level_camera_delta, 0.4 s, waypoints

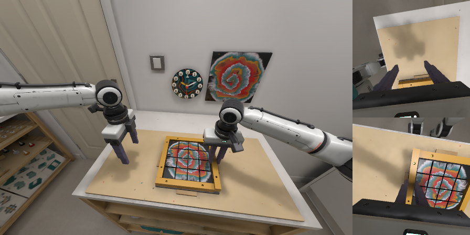R 166 461 290, 0 100 0, -99 0 11, 21. L -189 407 301, 0 100 0, 10 0 99, 90. Base. Head 0 38. Camera 1369, 0 61 79, 100 0 0

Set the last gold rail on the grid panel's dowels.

R500509500500500500491 L500500500500500500500 B500500500 E499500
